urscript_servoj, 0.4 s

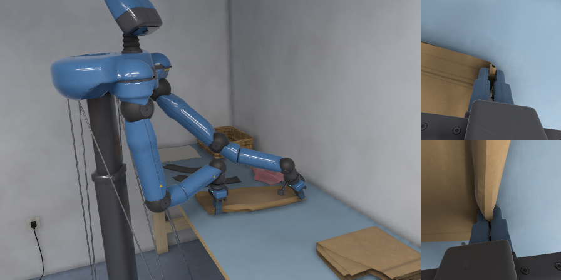R joints -45 2 102 7 -101 23, 325 71 17, -5 13 -99, 40 -91 -14, 7. L joints -12 41 37 -32 -63 50, 722 188 23, 37 40 -84, 49 -85 -19, 9. Torso joints 715. Base. Camera 379 -1454 788, -4 96 -28, 100 3 -5
servoj([-0.7906, 0.0270, 1.7867, 0.1262, -1.7546, 0.4073]) # right
rq_move(236) # right
servoj([-0.2045, 0.7231, 0.6404, -0.5506, -1.1019, 0.8649]) # left
rq_move(232) # left
set_torso([0.715])
set_base([0.000, 0.000, 0.0000])

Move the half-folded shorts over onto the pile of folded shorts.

servoj([-0.7906, 0.0250, 1.7832, 0.1290, -1.7536, 0.4062]) # right
rq_move(241) # right
servoj([-0.2038, 0.7229, 0.6329, -0.5541, -1.0947, 0.8689]) # left
rq_move(242) # left
set_torso([0.752])
set_base([0.000, 0.000, 0.0003])
